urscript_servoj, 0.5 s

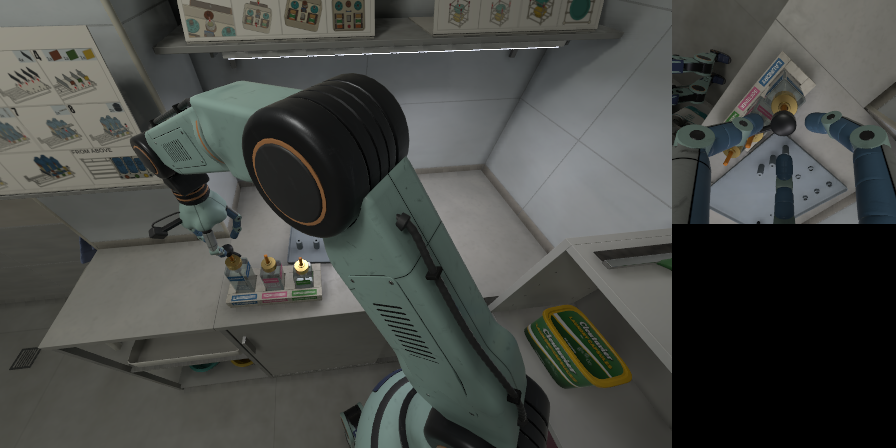R joints -33 31 80 -3 65 38, 476 305 1078, -1 0 -100, 100 -7 -1, 46, tips 0 -31 147, 27 16 147, -27 16 147. Torso joints 313. Base. Camera 41 182 1562, 61 -24 -76, -37 -93 0
servoj([-0.5742, 0.5473, 1.3970, -0.0481, 1.1354, 0.6649])
rq_move(172)
set_thumb([0.000, -0.031, 0.147])
set_index([0.027, 0.016, 0.147])
set_middle([-0.027, 0.016, 0.147])
set_torso([0.313])
set_base([0.000, 0.000, 0.0000])

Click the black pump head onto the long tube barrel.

servoj([-0.5700, 0.5728, 1.4363, -0.0485, 1.0697, 0.7338])
rq_move(173)
set_middle([-0.027, 0.016, 0.146])
set_base([0.000, 0.000, 0.0001])
